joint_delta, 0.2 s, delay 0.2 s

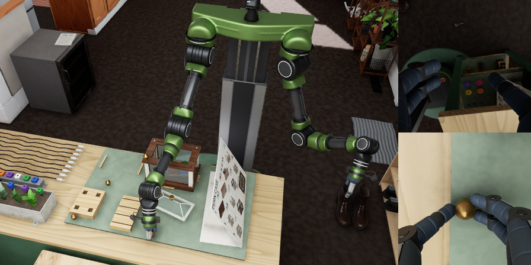R joints 8 46 38 15 -46 156, 776 -292 857, 0 0 -100, -99 -17 0, 19, tips 0 -20 145, 12 16 147, -12 17 147. L joints 51 18 107 37 -103 131, 435 559 994, 0 0 -100, 97 -24 0, 59, tips 0 39 145, 12 -38 147, -12 -38 147. Torso joints 646. Base. Camera 1560 82 2301, -71 -15 -69, -21 98 1

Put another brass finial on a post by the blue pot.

R502491533499475506483t500513495i500490497m500491496 L500500500500500500501t500499500i500500500m500500500 B500500500
